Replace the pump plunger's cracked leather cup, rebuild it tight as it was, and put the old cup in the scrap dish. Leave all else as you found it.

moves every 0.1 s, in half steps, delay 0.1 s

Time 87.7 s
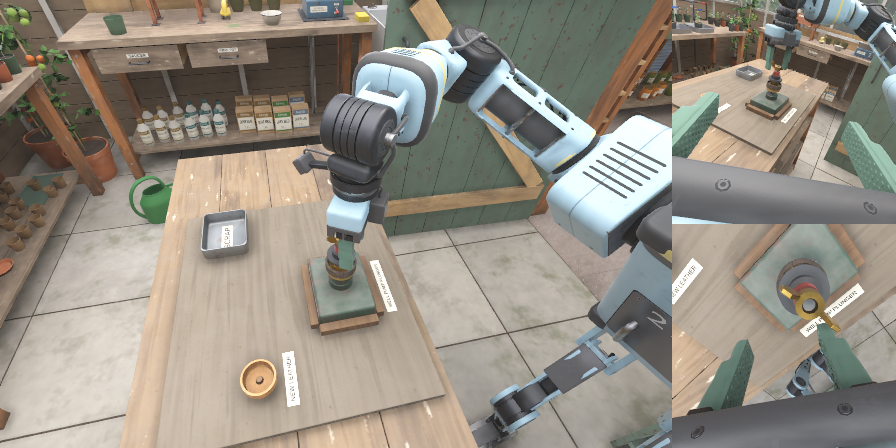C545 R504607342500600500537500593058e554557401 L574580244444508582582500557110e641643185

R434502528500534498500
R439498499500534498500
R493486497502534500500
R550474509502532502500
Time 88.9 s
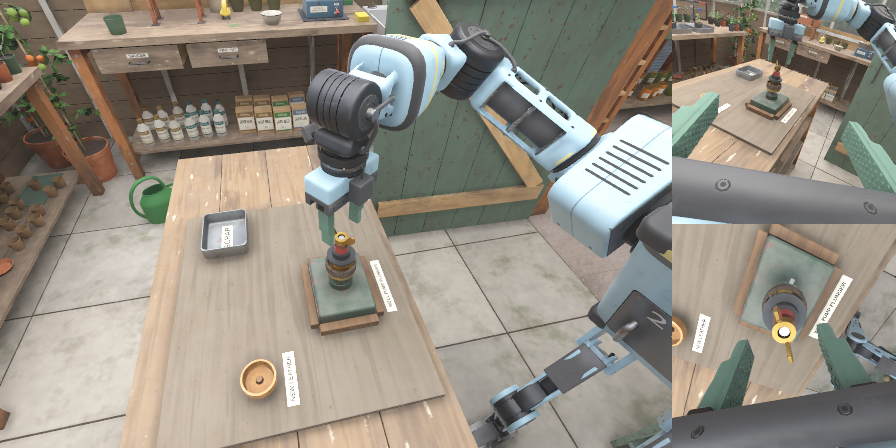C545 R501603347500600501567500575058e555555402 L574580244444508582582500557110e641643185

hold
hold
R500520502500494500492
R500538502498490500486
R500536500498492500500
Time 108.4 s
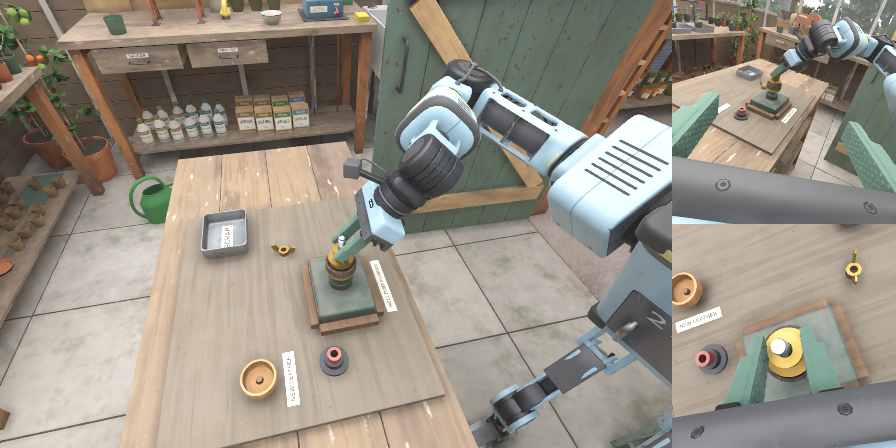C545 R499612347439579495492500600029e565574420 L574580244444508582582500557110e641643185

R499420504
R491438530500504500500
R480460562500508500500
R471482590500510500500
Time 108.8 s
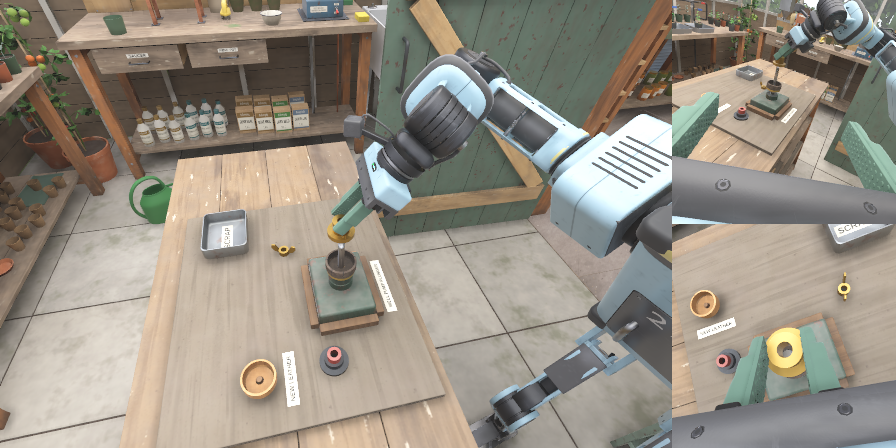C545 R498597351439579496494500600029e567572422 L574580244444508582582500557110e641643185

R467498603500512502500
R469518603500514502500
R472538594500516500500
R476564573500514500500
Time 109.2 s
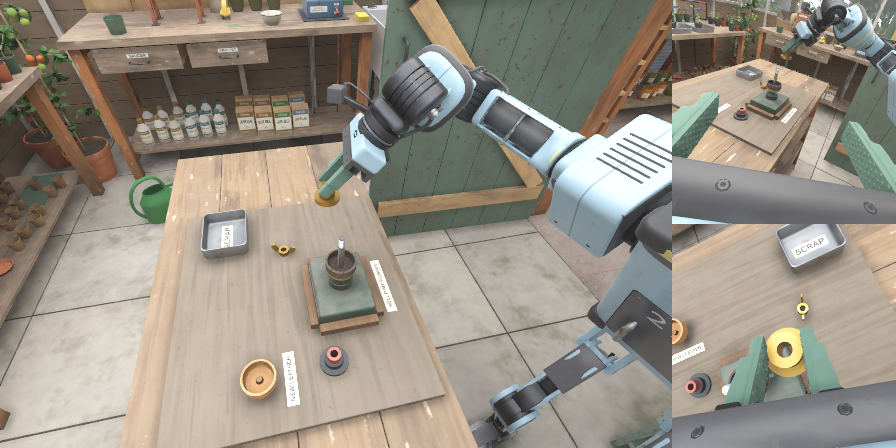C545 R491599373438579502503500600029e572585428 L574580244444508582582500557110e641643185

R485586551502514500500
R493600530502514500500
R498604513500512500500
R501606504500510500500e514518508
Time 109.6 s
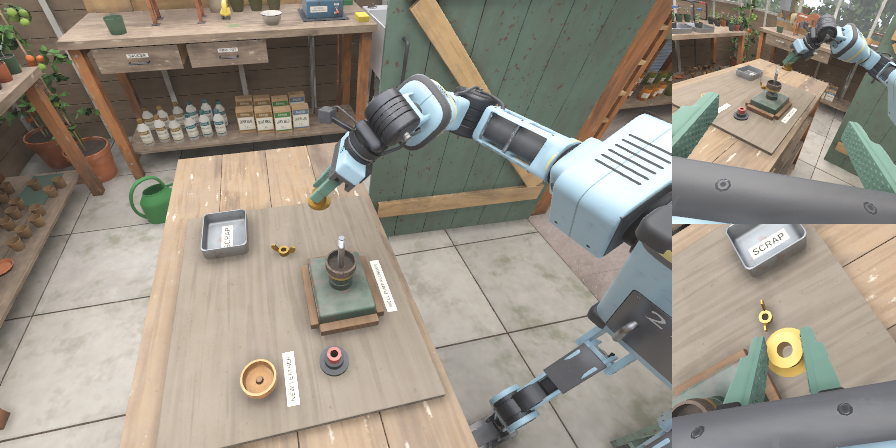C545 R488615382439579508512499599029e576593429 L574580244444508582582500557110e641643185

R500602500500510500500
R502588500500508500500
R502568500498506500500
R502542500
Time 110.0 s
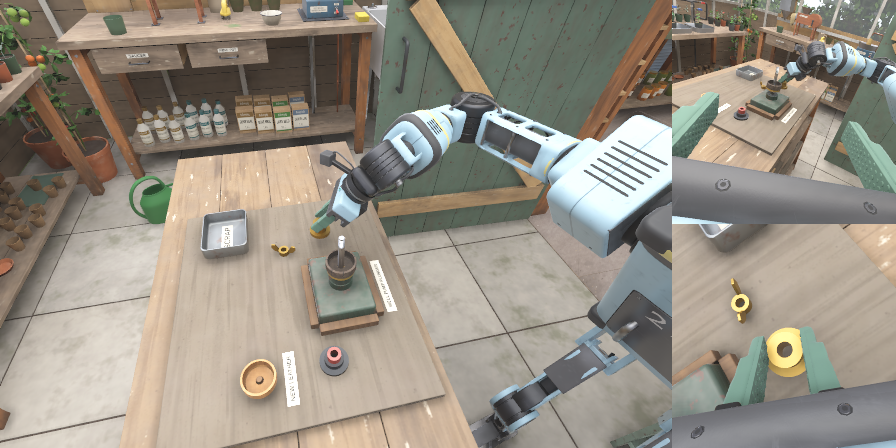C545 R488639383440579512520499598029e577596430 L574580244444508582582500557110e641643185

R500520500
R500508500
R500504498
hold
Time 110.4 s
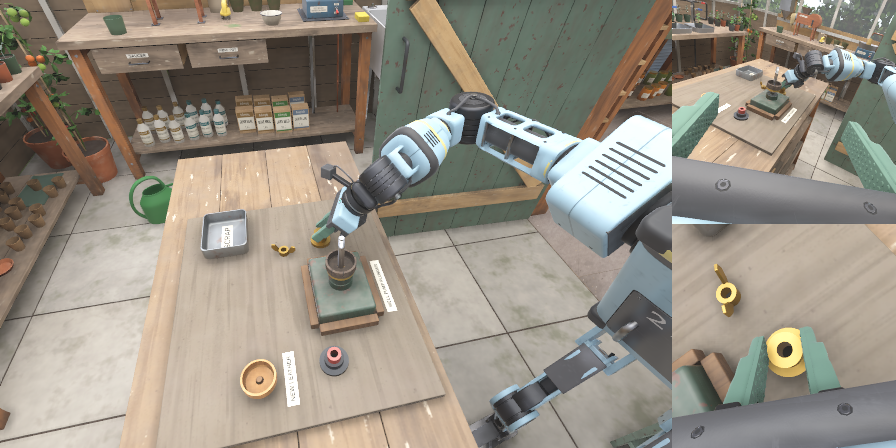C545 R488643383440579513520500598029e577596430 L574580244444508582582500557110e641643185

hold
R500502500500500500517
hold
hold
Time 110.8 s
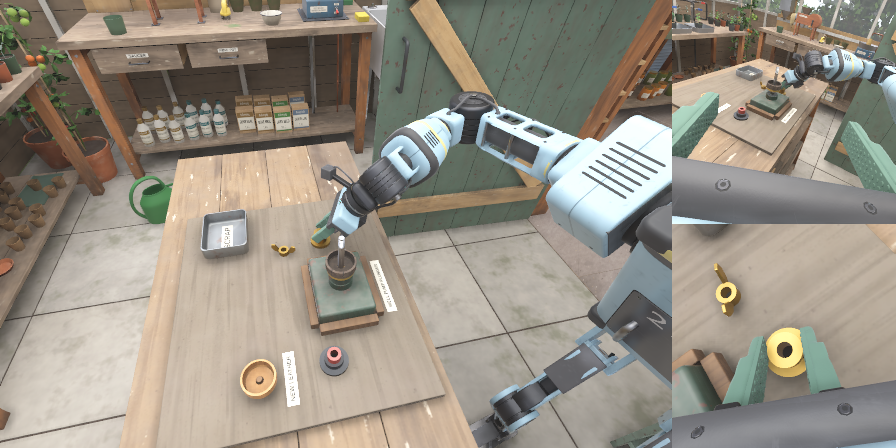C545 R488644383440579513521500598043e577596430 L574580244444508582582500557110e641643185

hold
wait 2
R502494500
R504484499
R506470499
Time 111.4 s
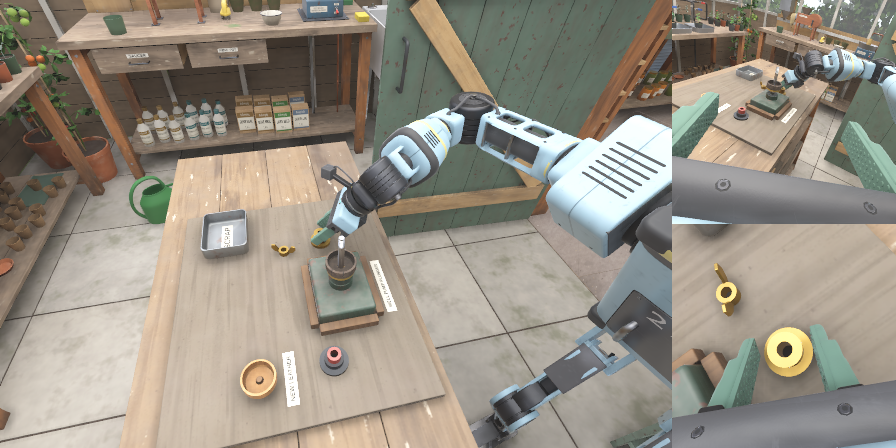C545 R488642383440579513521500598046e577596430 L574580244444508582582500557110e641643185

R510456498500498500534
R527436493500492502500
R546418484501486506500
R555416468501482506500
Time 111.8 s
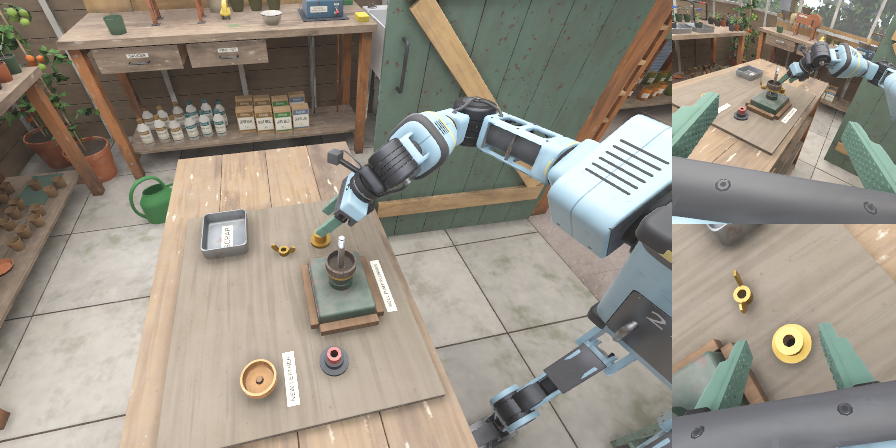C545 R494629381438578509515500599075e581601431 L574580244444508582582500557110e641643185

R554424450501480506500
R544444425501480506500
R536464406501482506500
R528484396501484504500
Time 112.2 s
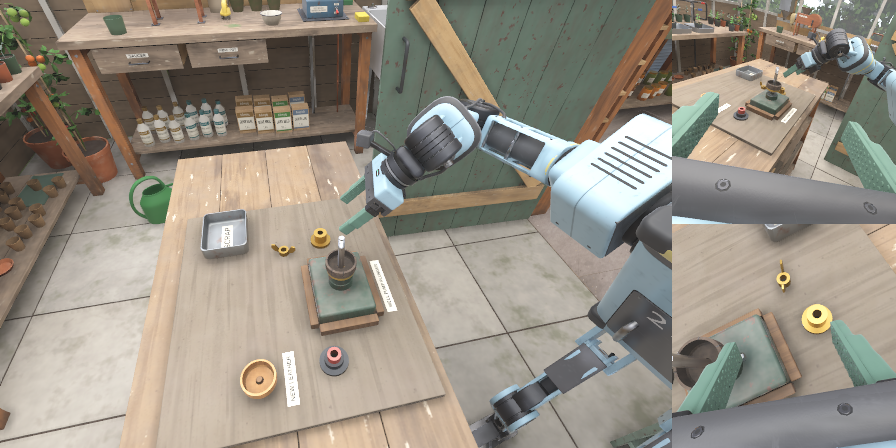C545 R503617369434575502503500600080e580600431 L574580244444508582582500557110e641643185

R521498397500486502500
R513504421500488502500
R509502448498492502500
R505502473
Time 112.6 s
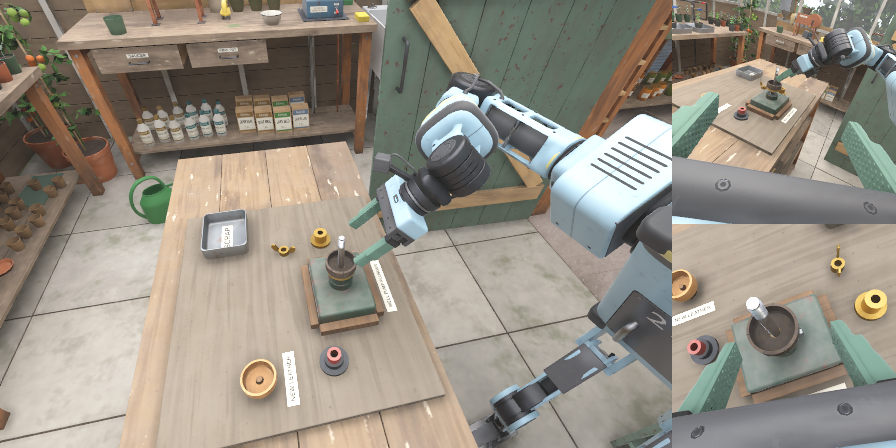C545 R507616349432573495493500600080e569582425 L574580244444508582582500557110e641643185

R501500492500498500500
hold
hold
R500500500
hold
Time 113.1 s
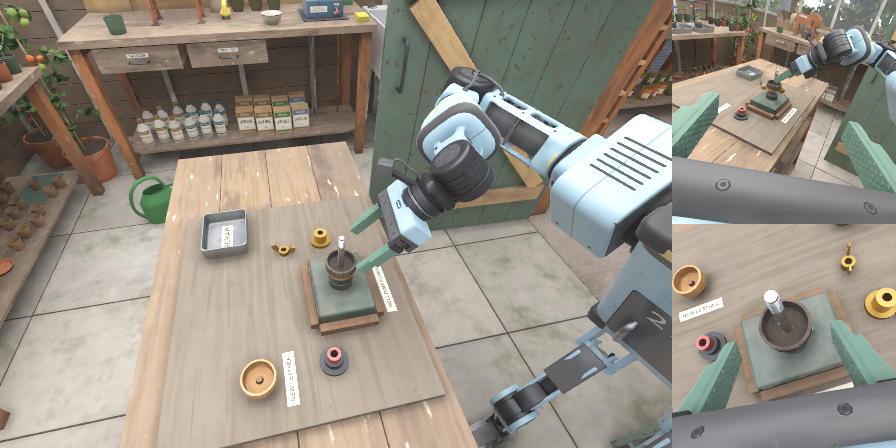C545 R507616348432573495492500600080e568580424 L574580244444508582582500557110e641643185

R494506499
R482518499
R471528499
R463536498498500500500
R467532498e488502492
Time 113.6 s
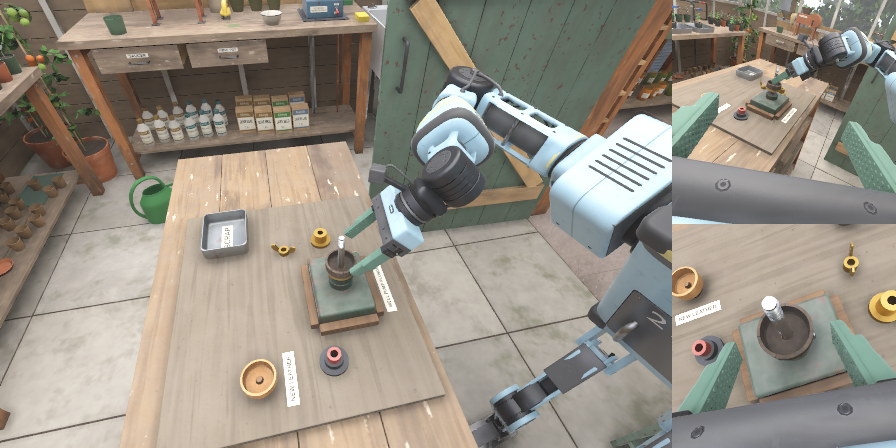C545 R503620347432573495492500600080e567580423 L574580244444508582582500557110e641643185

R479520498e491504493
R491510497
hold
hold
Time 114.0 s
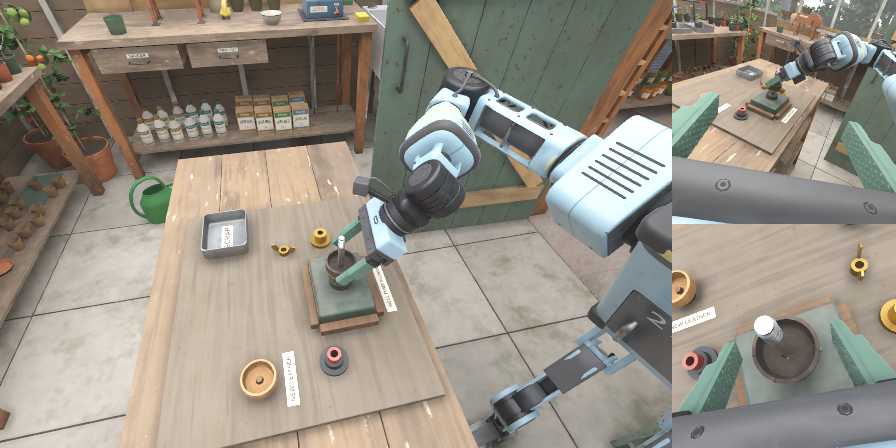C545 R499625347432573494492500600080e565580422 L574580244444508582582500557110e641643185

R500500500500500500470
hold
hold
hold
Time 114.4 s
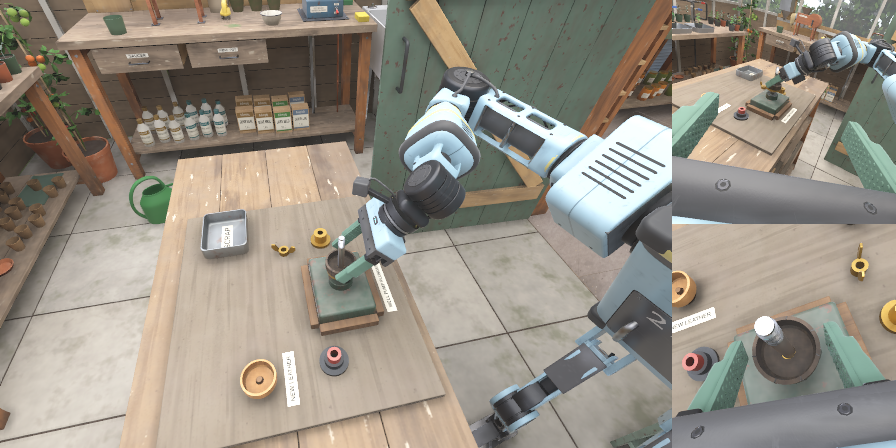C545 R499625347432573494492500600057e565580422 L574580244444508582582500557110e641643185

hold
hold
hold
R500500500500500500496
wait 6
R500482500
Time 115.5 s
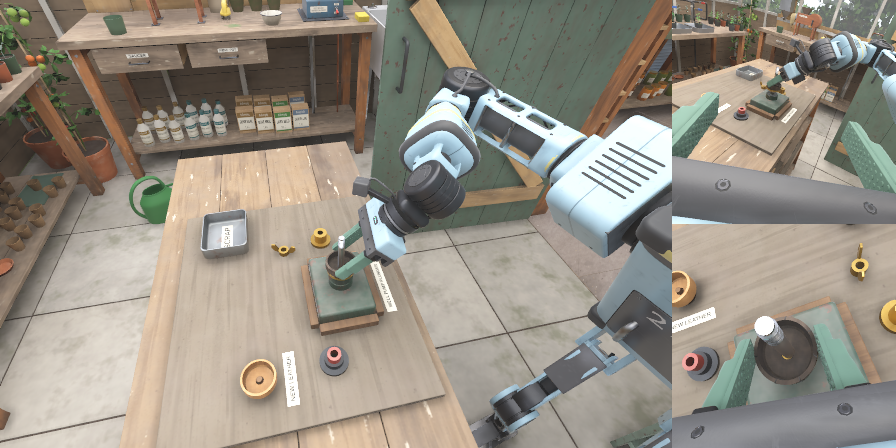C545 R499625347432573494492500600052e565580422 L574580244444508582582500557110e641643185

R500462500
R500440500
R500424500
R500418500
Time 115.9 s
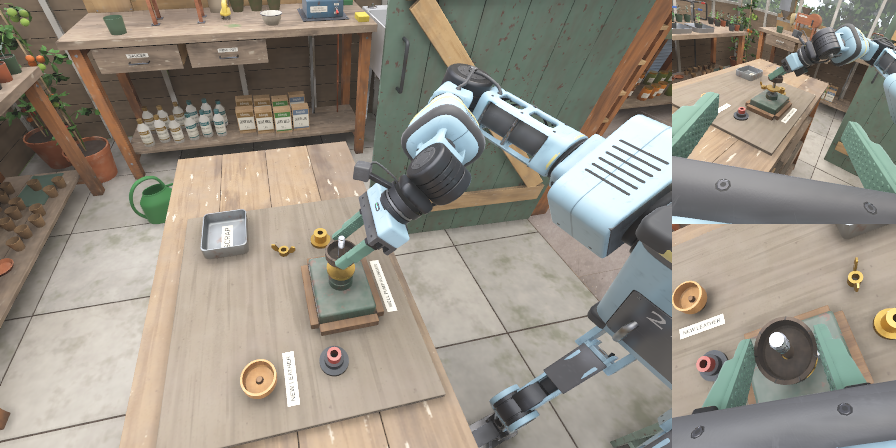C545 R499613347432573494492500600052e566577422 L574580244444508582582500557110e641643185

R496422503
R472436515
R448468529
R426498541500502500500
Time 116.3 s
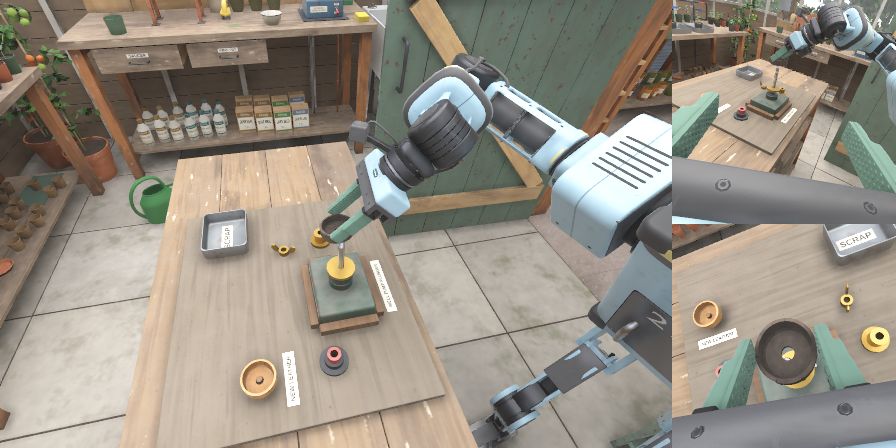C545 R493600350432573494492500600052e566573421 L575580244444508582582500557110e641643185

R415514545
R411520548500502500500
R413520550
R413520550500504502500
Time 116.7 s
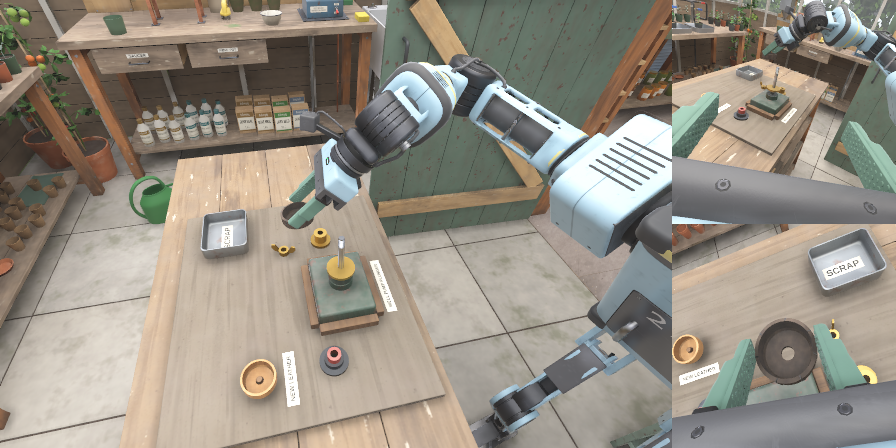C545 R475604360433574495493500600052e564573420 L574580244444508582582500557110e641643185

R411522550e478498481
R413526548
R415532547500502500500
R418538545500504500500
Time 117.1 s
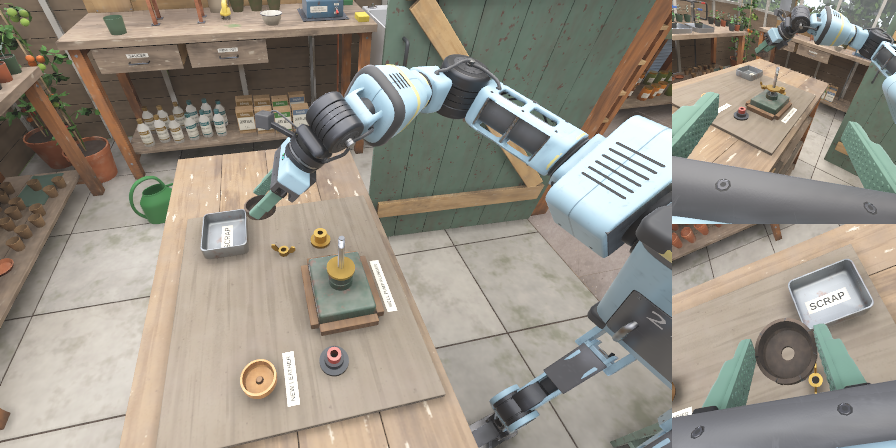C545 R456609371432573497495500600052e559572415 L574580244444508582582500557110e641643185

R422550542
R428562539500502502500
R436570538
R441576535500502500500
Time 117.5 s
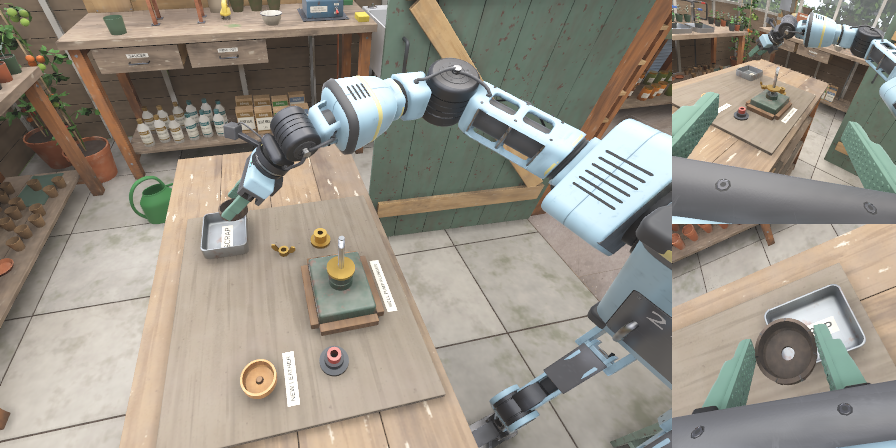C545 R441621380432573498497500600052e551573406 L574580244444508582582500557110e641643185

R448576529500504500500
R461560521
R474540515
R487520506
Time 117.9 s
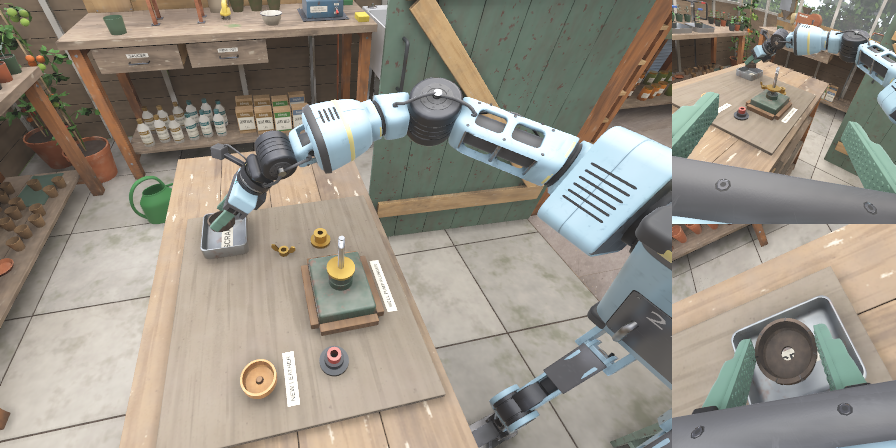C545 R432634384432573499498500600052e544579398 L574580244444508582582500557110e641643185

hold
hold
hold
R500512500
R500526500498498500500
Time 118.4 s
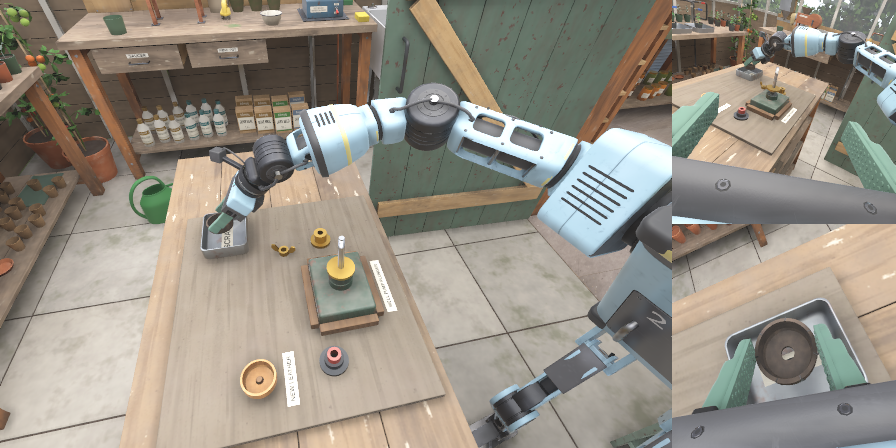C545 R431635385432573499498500600052e544579398 L574580244444508582582500557110e641643185

R498538500498496502500
R498542502500496502500e496528499
R500532502
R500518502
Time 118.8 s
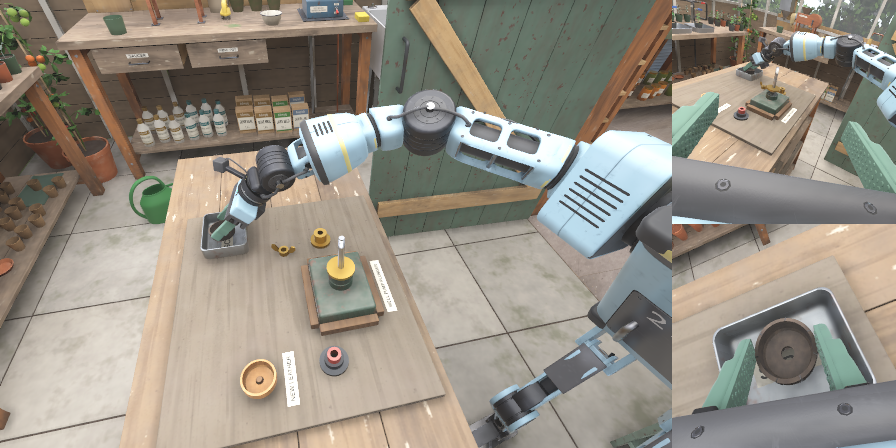C545 R431643385432573497496500600052e543584398 L574580244444508582582500557110e641643185

R500510500
R500512500500500498500
hold
hold
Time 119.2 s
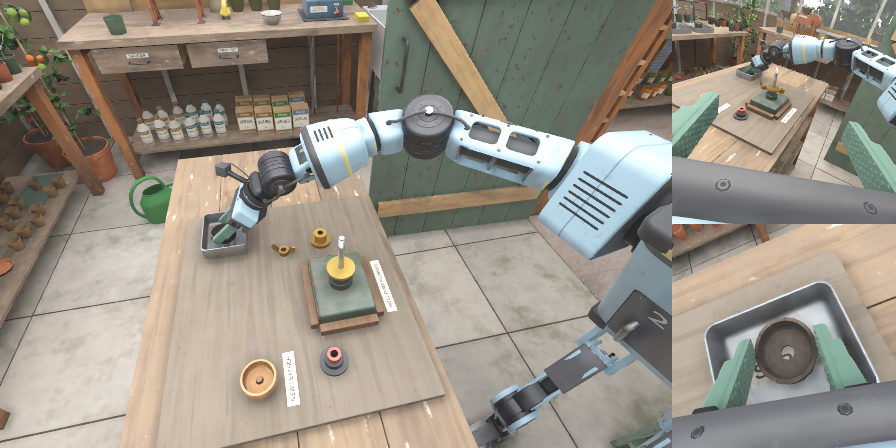C545 R431644385431572497496500600052e543584397 L575580244444508582582500557110e641643185

R500510500500500498512
hold
hold
hold
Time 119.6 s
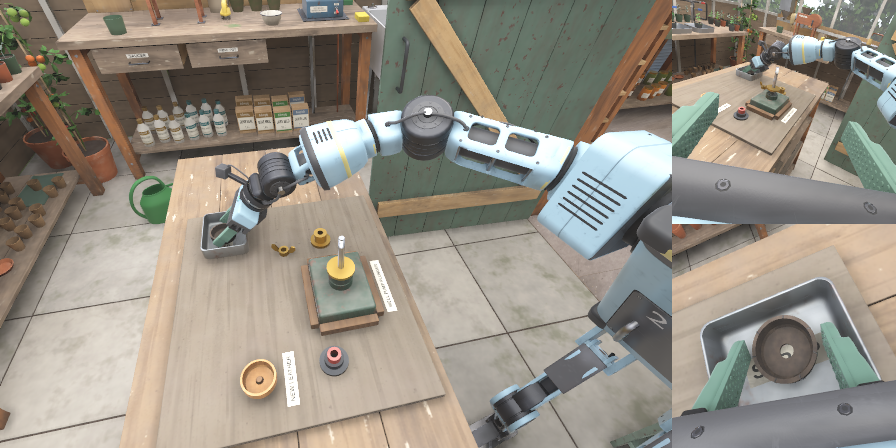C545 R431645385431573497496500600064e543585397 L574581244444508582582500557110e641643185

hold
hold
hold
R500492500
R500482500
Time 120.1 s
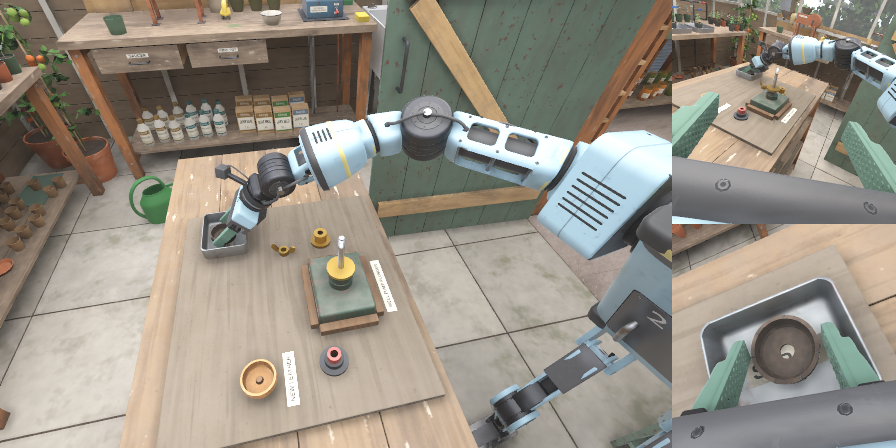C545 R431645385432573497496500600064e543584397 L574580244444508582582500557110e641643185

R502468500
R503454495500498500516
R510438476
R518436454500496498500
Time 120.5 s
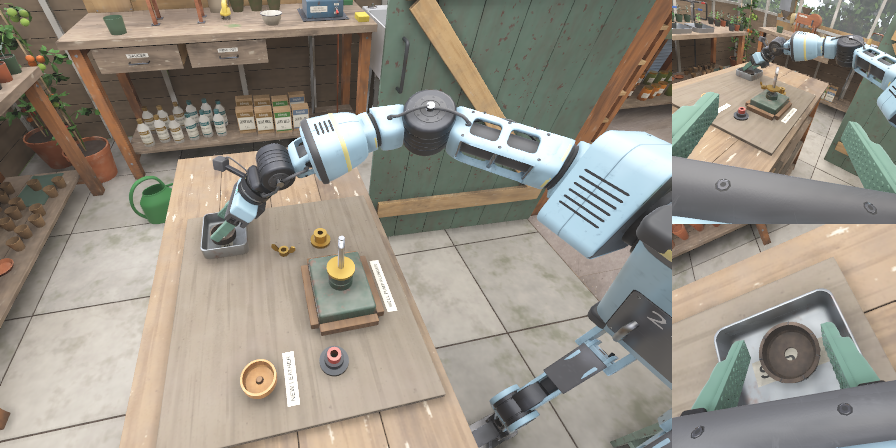C545 R432637384431573496495500600077e545580399 L574580244444508582582500557110e641643185

R530456428502492498500
R539484410502490498500e509478507
R542500403500490498500e504484501
R542502403500490498500e501486496
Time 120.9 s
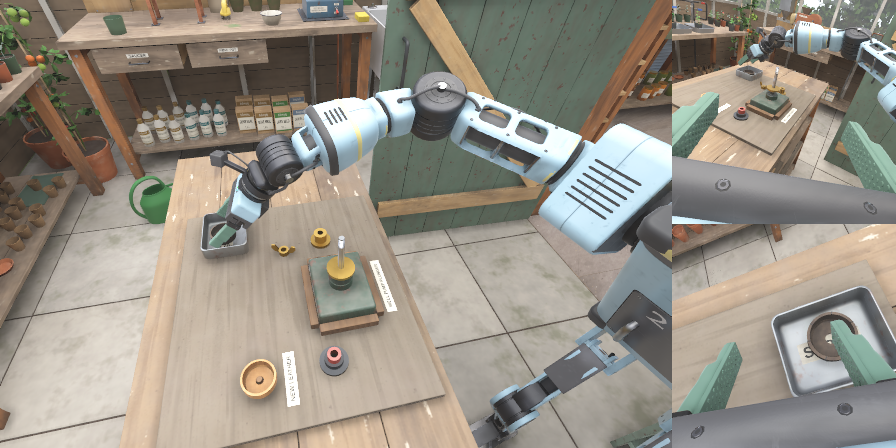C545 R439629368433574493490500599080e546574400 L574581244444508582582500557110e641643185

R544500401500488498500
R544500403500488498500
R542498401500490498500
R542500401502490498500
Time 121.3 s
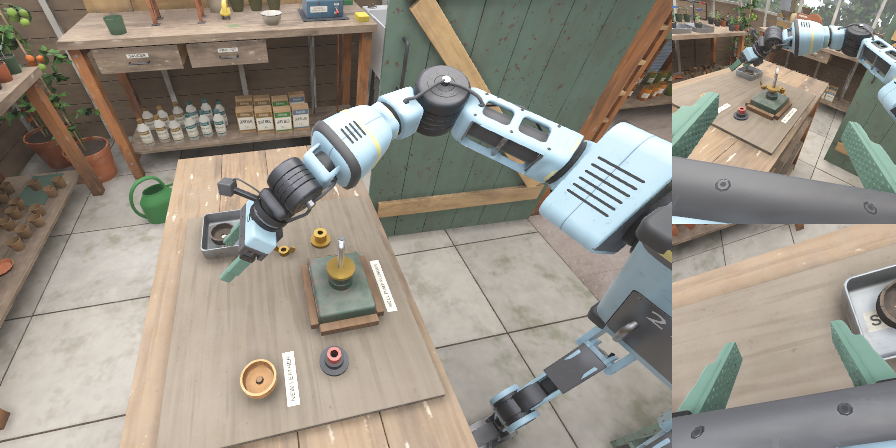C545 R448629347434574488482500598080e545570397 L574580244444508582582500557110e641643185

R542500403502490498500e487490470
R544502405499490496500e486492468
R544504405499488496500
R542504403500488498500
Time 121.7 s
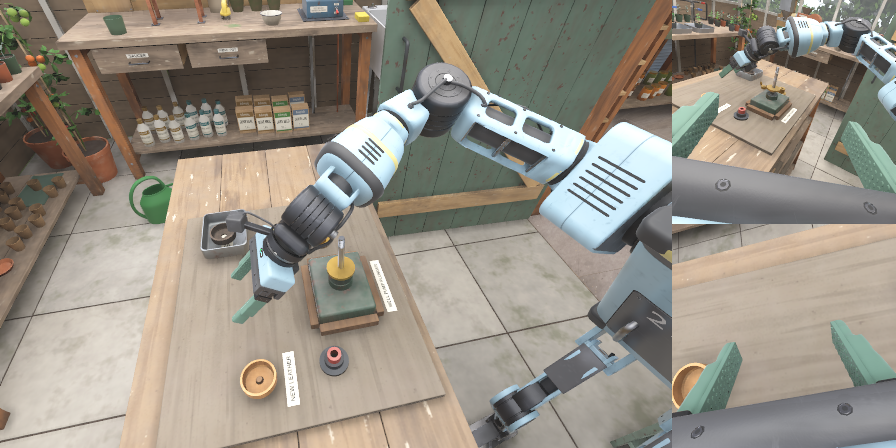C545 R457630326437576483475500597080e542567389 L574580244444508582582500557110e640643185

R540510406500490500500
R539518410500490498500
R529520432500492498500
R521518456
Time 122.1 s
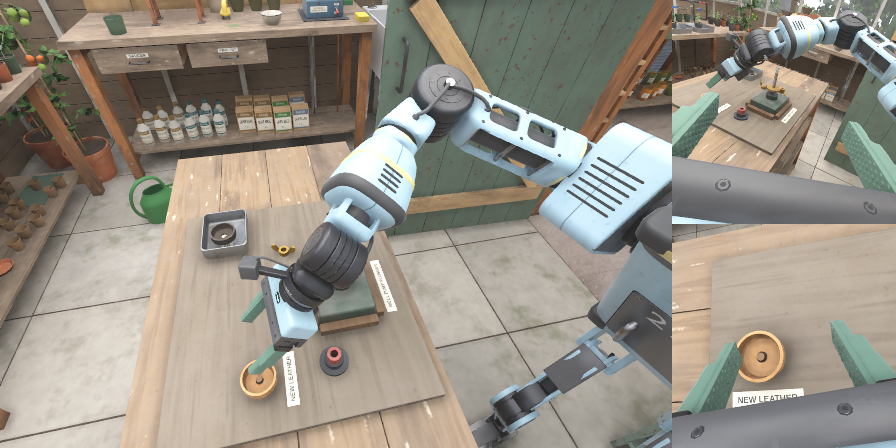C545 R465632306439576478467500594080e539565379 L574580244444508582582500557110e640643185

R511510480500498500500
hold
hold
hold
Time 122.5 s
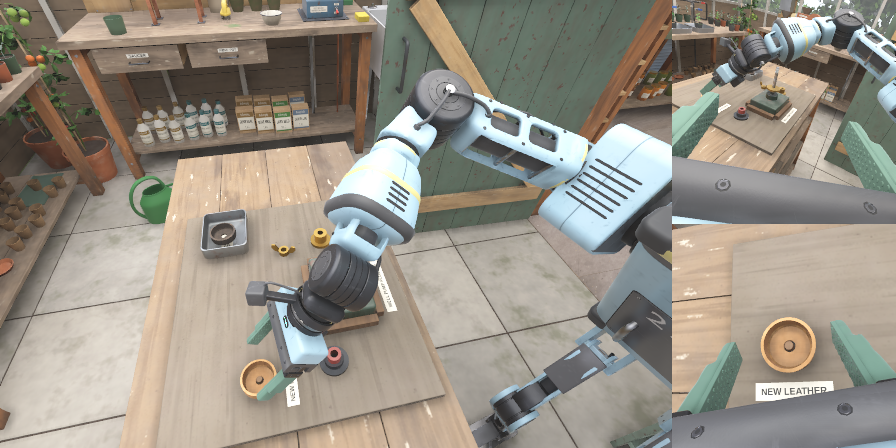C545 R467634302439576478466500594080e539565377 L574580244444508582582500557110e640643185

hold
R496512499
R491526497
R489536498502500498500
R489538496e489524486
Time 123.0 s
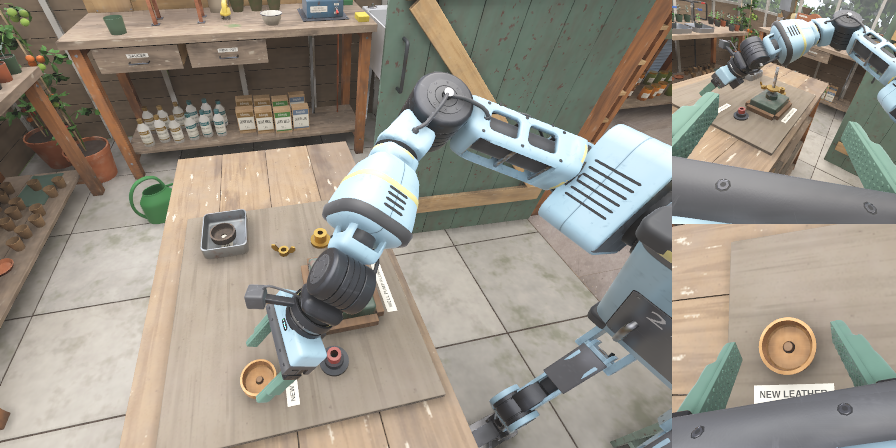C545 R466638302439576478466500594080e537567375 L574580244444508582582500557110e640643185

R491530497
R496518499
R498506498
hold
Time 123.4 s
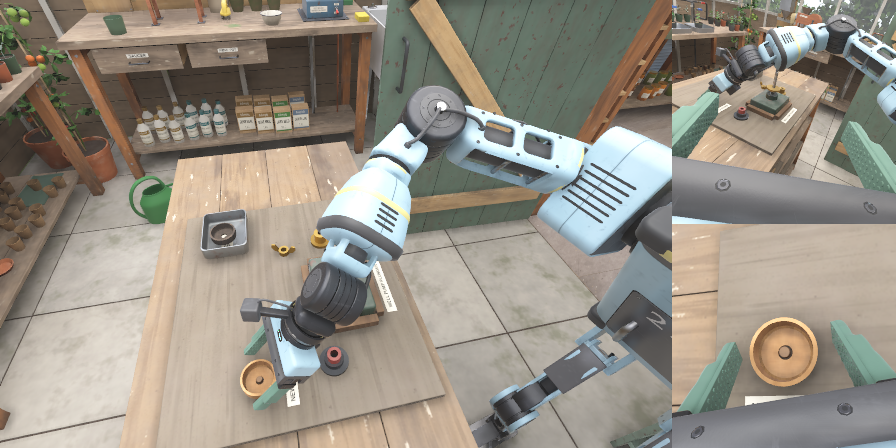C545 R465643301440577478466500594080e536570373 L574580244444508582582500557110e641643185

hold
R500500500500500500469
hold
hold
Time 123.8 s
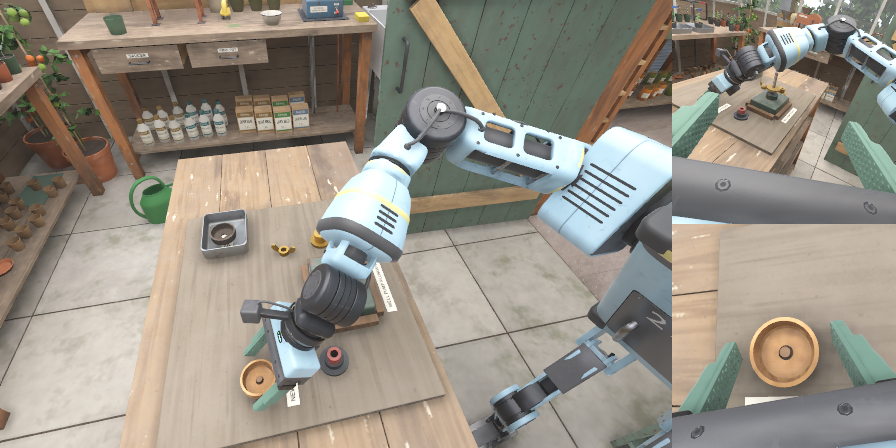C545 R465643301440577478466500594066e536570373 L574580244444508582582500557110e641643185

hold
hold
hold
R500484500
